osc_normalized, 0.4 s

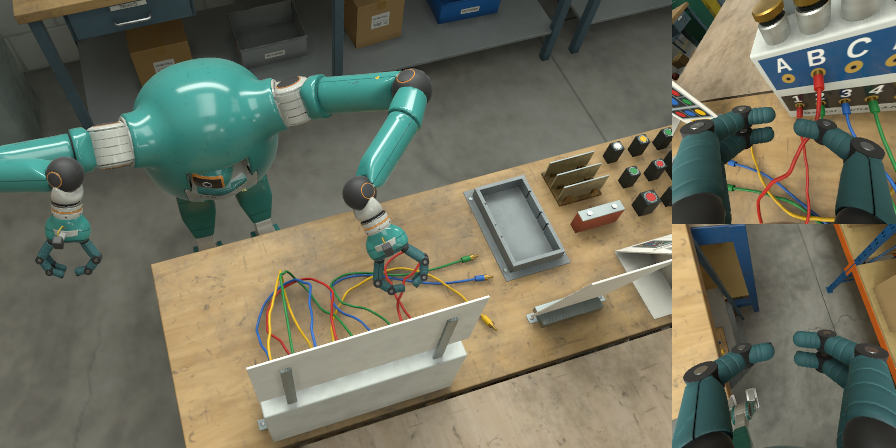R 396 -369 1099, 49 -30 -82, -27 -95 18, 18, tips 0 -18 129, 12 17 131, -12 17 130. L 656 319 1098, 78 24 -58, 2 -93 -36, 18, tips 0 18 129, 12 -16 131, -12 -17 131. Base. Camera 1156 -19 2390, -47 16 -87, 31 95 0

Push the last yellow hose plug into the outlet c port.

[0.000, 0.000, 0.000, 0.000, 0.000, 0.000, 0.70, 0.000, 0.000, 0.000, 0.000, 0.000, 0.000, 0.000, 0.000, 0.000, 0.090, 0.544, -0.172, -0.078, -0.021, 0.118, 0.71, 0.000, 0.000, 0.000, 0.000, 0.000, 0.000, 0.000, 0.000, 0.000, 0.000, 0.000, 0.000]
